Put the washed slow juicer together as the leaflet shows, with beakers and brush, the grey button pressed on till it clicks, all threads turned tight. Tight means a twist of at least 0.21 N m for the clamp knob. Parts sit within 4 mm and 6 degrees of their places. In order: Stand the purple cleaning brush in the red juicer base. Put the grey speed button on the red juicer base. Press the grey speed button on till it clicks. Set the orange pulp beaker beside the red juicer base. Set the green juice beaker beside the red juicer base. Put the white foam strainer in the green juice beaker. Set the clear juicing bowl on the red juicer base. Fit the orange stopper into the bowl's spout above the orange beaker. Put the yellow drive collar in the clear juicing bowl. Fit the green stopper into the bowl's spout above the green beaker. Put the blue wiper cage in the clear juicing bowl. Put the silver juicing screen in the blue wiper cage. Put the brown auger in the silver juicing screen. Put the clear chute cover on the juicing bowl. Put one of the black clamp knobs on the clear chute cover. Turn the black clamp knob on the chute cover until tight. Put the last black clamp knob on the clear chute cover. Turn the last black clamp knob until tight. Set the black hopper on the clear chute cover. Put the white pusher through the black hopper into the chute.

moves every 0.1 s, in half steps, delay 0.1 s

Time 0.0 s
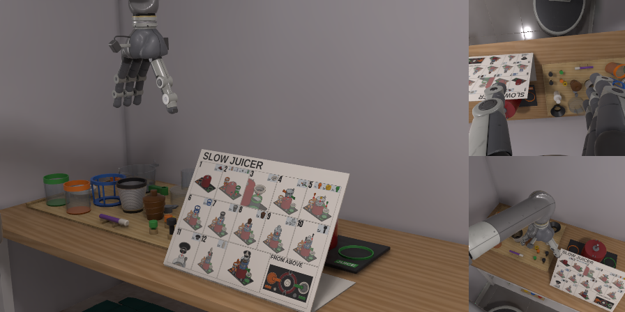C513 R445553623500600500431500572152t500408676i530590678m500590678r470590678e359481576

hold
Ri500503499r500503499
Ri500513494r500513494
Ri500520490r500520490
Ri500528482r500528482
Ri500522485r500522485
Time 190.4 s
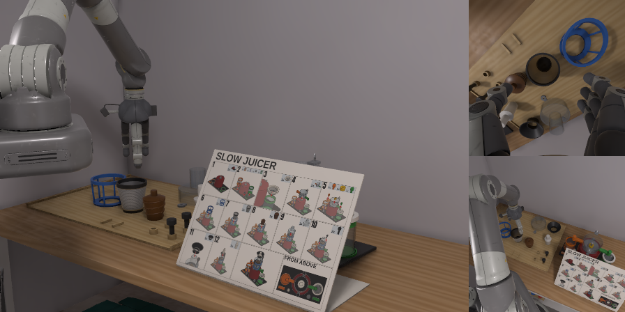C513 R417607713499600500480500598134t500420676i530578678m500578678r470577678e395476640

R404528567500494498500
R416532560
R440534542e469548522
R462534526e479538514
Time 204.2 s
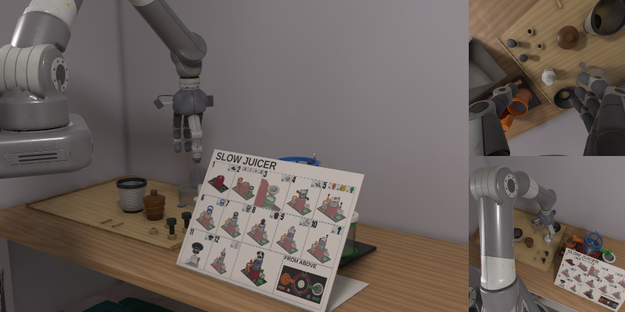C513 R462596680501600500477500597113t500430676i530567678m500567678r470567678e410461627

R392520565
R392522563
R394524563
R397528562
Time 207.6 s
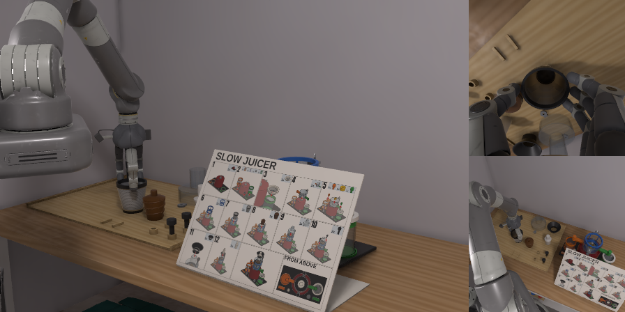C513 R419624705500600500477500597094t500437676i530547678m500555678r470546678e390482644

hold
Rt500516499i500494499m500486499r500492499
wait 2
R500488500
R500472498
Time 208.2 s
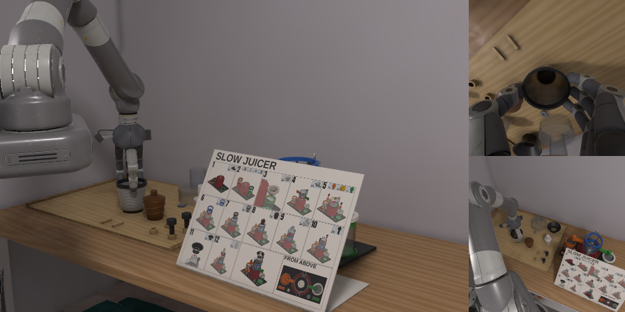C513 R419623705500600500477500597088t500442676i530545678m500554678r470545678e390482644

R505446495
R514424491e496454471
R535408481e504442462
R557406465e520438455
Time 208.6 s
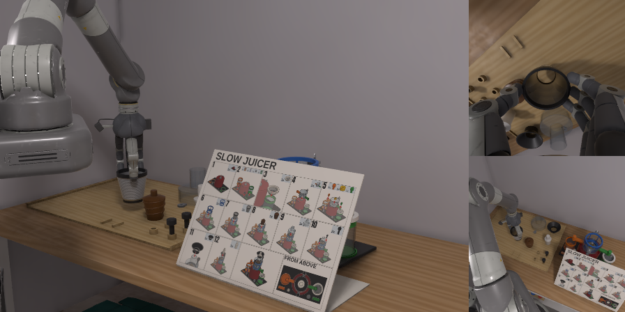C513 R421610704500600500476500597088t500442676i530545678m500554678r470545678e390472637

R577414455
R589426446
R597438441
R599448439
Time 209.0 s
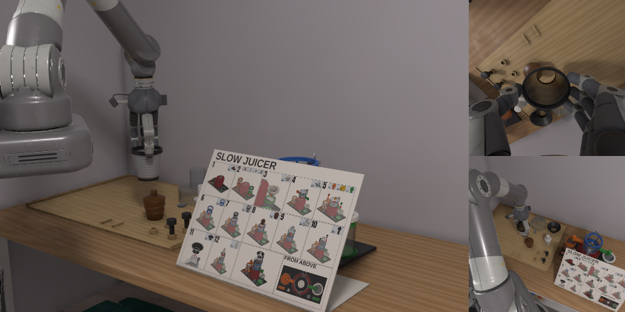C513 R438592693500600501477499597088t500442676i530545678m500554678r470545678e399460627

R603458440e541474470
R605462439e541480472
R606464437e545484473
R606464437e545486473
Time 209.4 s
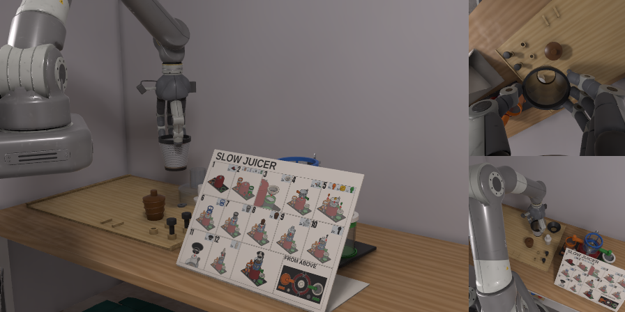C513 R461583680500600500476500597088t500442676i530545678m500554678r470545678e409455620

R606464437e544490477
R606464437500500498500e544492477
R603466438e546496477
R604466436e547500481
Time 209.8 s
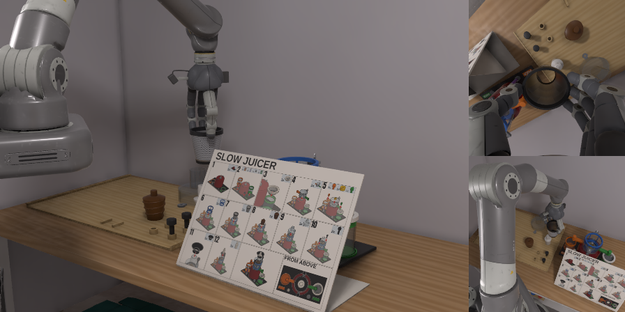C513 R484576666500600501476499597088t500442676i530545678m500554678r470545678e419453615

R604464436e548504484
R604464436e550508484
R606466437e552512485
R603466438e554516485
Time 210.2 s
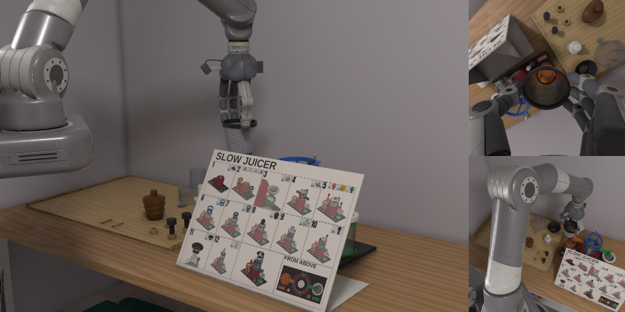C513 R507568652500600501476499597088t500442676i530545678m500554678r470545678e430455611

R599466440e554518485
R594472443e554520487
R580484452
R563500462
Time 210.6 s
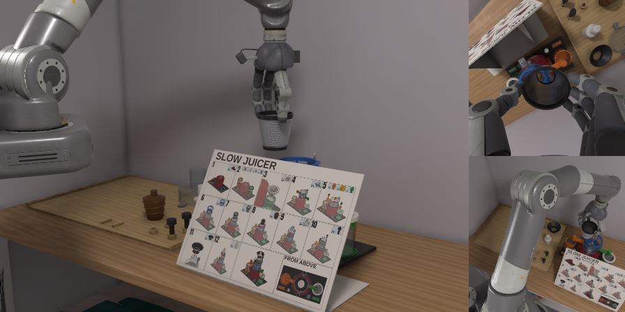C513 R529561639500600501476499597088t500442676i530545678m500554678r470545678e442459608

R540520476
R521540488
R507560495
R500570500
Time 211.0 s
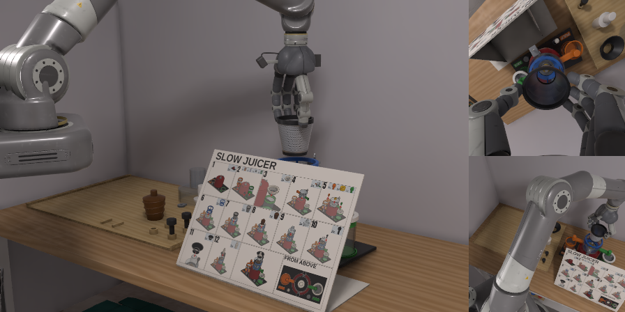C513 R537568634500600501476499597088t500442676i530545678m500554678r470545678e449464608

R498566500
R500552500e509520514
R500538500e506516511
R500528500e505510507
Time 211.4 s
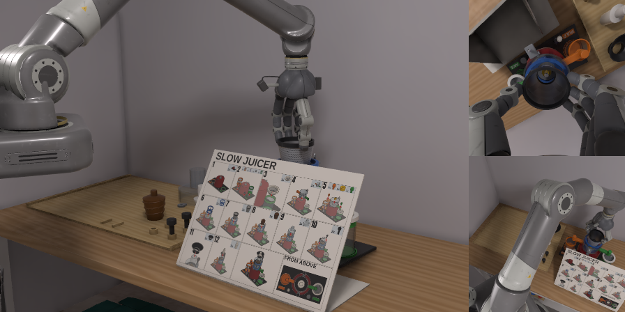C513 R537581634500600500476500597088t500442676i530545678m500554678r470545678e451469611

R500516498
hold
R500498500
hold
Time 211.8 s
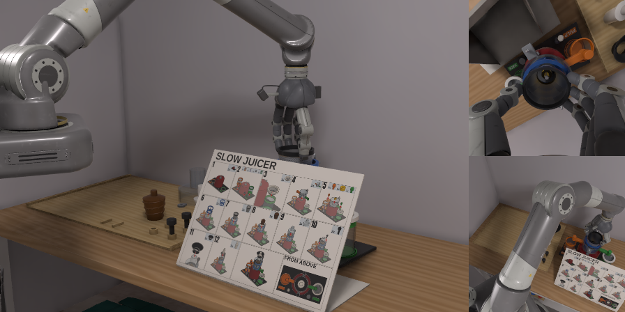C513 R537584634500600500476500597088t500442676i530545678m500554678r470545678e452470612

hold
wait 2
R500502500
R500508502
R500510502
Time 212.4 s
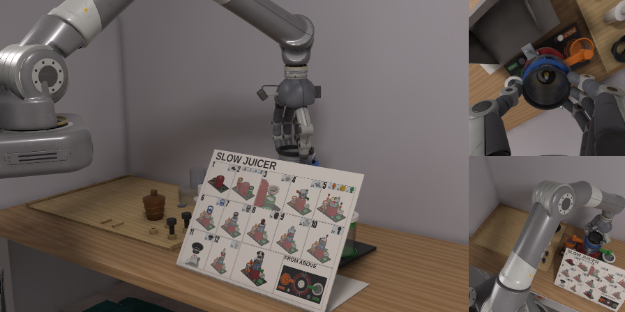C513 R537585635500600501476500597088t500442676i530545678m500554678r470545678e452470612

R500508500
R498508500
R498508500
R500508500
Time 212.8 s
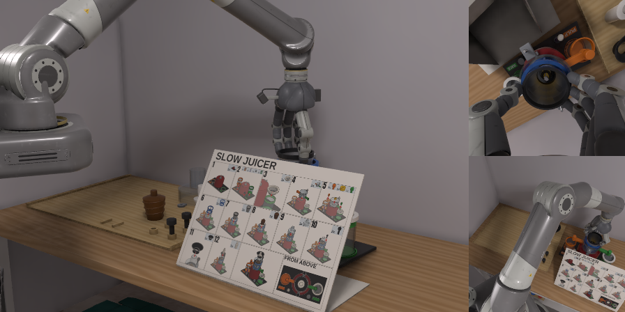C513 R537587635500600501477500597088t500442676i530545678m500554678r470545678e453471612

R500508500
R500506500
hold
hold
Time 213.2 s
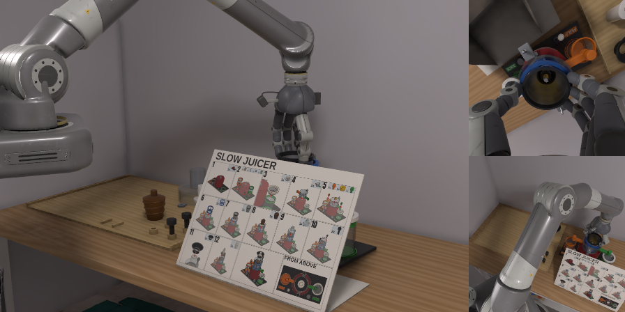C513 R537589635500600501476500597088t500442676i530545678m500554678r470545678e453472612

hold
Rt500508500i500497500m500493500r500496500
Rt500499500i500499500m500499500r500499500
Rt500498500i500502500m500502500r500502500
Rt500498500i500503500m500503500r500503500
Rt500497500i500505500m500504500r500504500
Rt500493500i500512500m500508500r500512500
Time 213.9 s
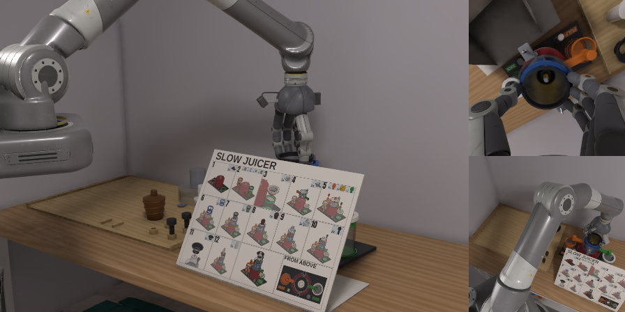C513 R537589635500600501476500597093t500440676i530547678m500556678r470547678e453471612

Rt500492500i500515500r500516500
Rt500496500
Rt500499500i500507500
Rt500501500
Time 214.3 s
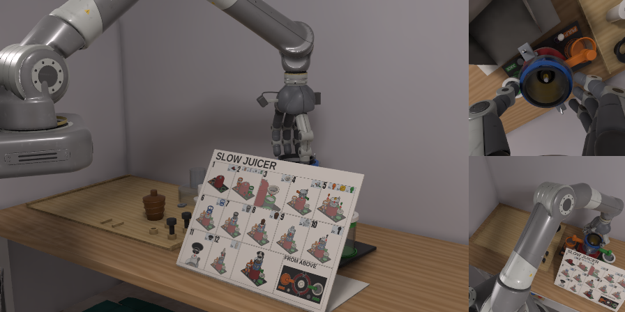C513 R537589635500600501476500597106t500433676i530562678m500563678r470562678e453471612

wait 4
Rt500498500i500504500m500502500r500504500
Rt500492502i500520499m500509501r500520499
Rt500486502i500537494m500518501r500537494
Rt500478501i500549484m500523500r500549484
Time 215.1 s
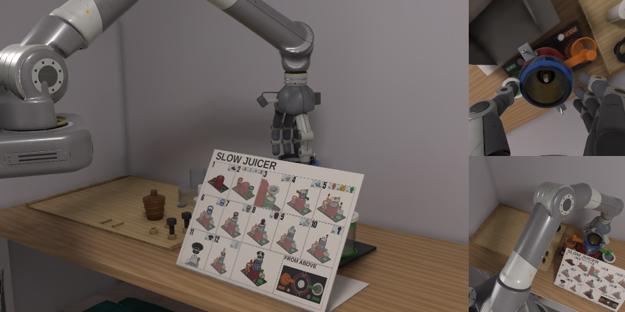C513 R537589635500600501476500597121t500428677i530582678m500572679r470582678e453471612

Rt500480499i500542480m500519499r500542480
Rt500486498i500526484r500526484
Ri500512491r500512491
hold
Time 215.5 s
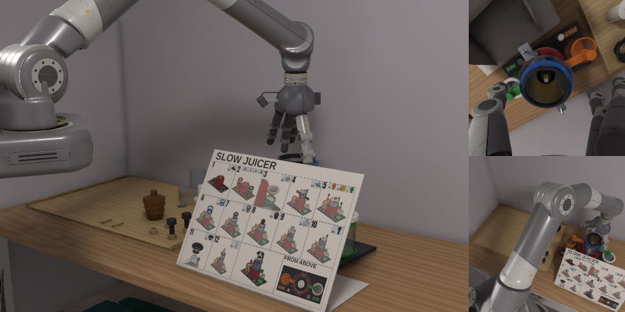C513 R537589635500600501476500597152t500408676i530623658m500591678r470624658e453471612

hold
R498488500t500508500m500491500
R493476503t500512500m500488500
R475468511m500489499
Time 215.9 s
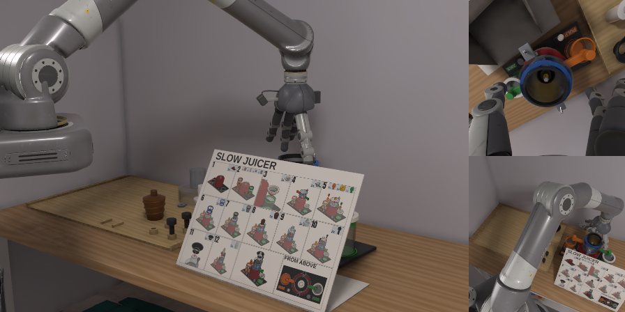C513 R536586635501600501476500597145t500414677i530625657m500583679r470625657e452470612

R454468523t500509499m500490499
R426480537t500508499m500489499
R406500547t500508500m500488500e437470517
R394518553t500507500m500488500e436476521
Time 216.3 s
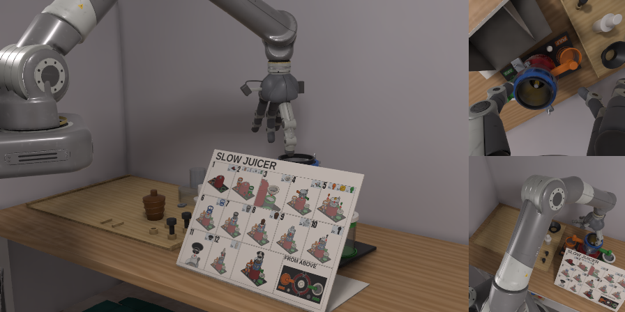C513 R521582643501600501476499597121t500425676i530625657m500569678r470625657e441463613

R392526554t500507500m500487500e440482520
R392530554t500507499m500488500e442486520
R392530554t500508499m500488500e444490521
R392530554t500508499m500488500e446492521
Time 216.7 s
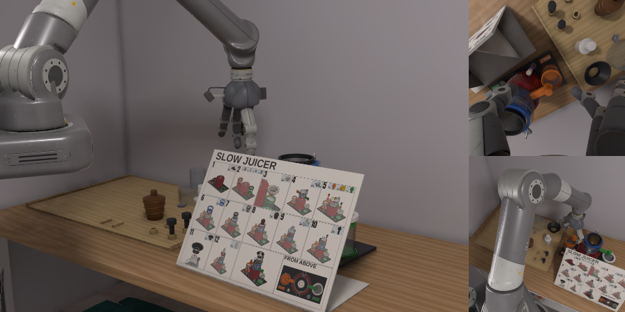C513 R497589655501600501477500597099t500433676i530625657m500555678r470625657e428459618

R392530555t500509500m500488500e446496521
R392530555t500510500m500488500e448500522
R393530553t500510500m500488500e448504524
R392530554t500510500m500488500e448506524
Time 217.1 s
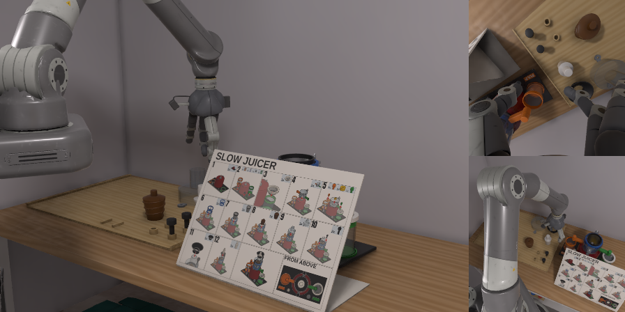C513 R474595667501600500477500597075t500442676i530625657m500541678r470625657e415459623

R392532555t500510500m500488500e448512524
R393534553t500512500m500495500e447516526
R397540549500500502500t500512500m500495500e449520528
R410546546t500512500
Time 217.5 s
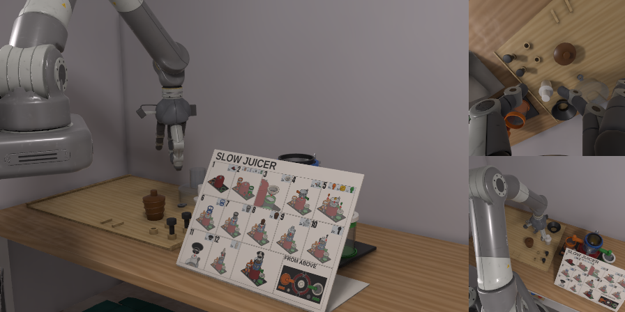C513 R450603678500600500477500597053t500454676i530625657m500531678r470625657e403462629

R426554537t500512500
R452550524t500512500
R475544511t500502500i500499501m500494499r500499501
R489536504t500502500i500499500m500499500r500499500
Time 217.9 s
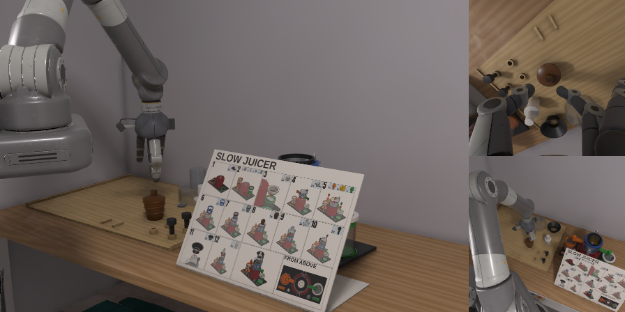C513 R438614684500600500477500597038t500466676i530625657m500528678r470625657e399469635

R496528501t500503499m500497499
R500516502t500509498i500498502m500491497r500497502
R502506500t500501500i500503497m500501500r500503497
Rt500504499i500503497m500496499r500503497
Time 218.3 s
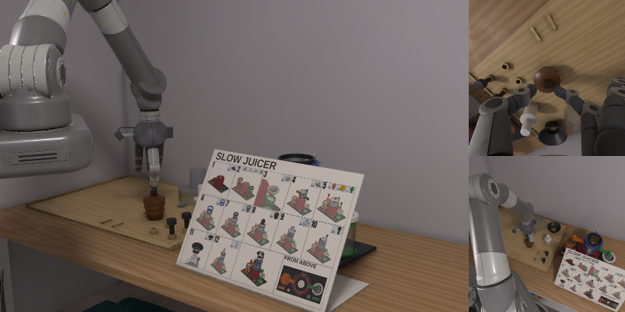C513 R438619685500600500477500597028t500470675i530620661m500522676r470618663e400472637

Rt500499501i500505496m500507502r500505496
Ri500503497r500505496
hold
Ri500505496r500504496
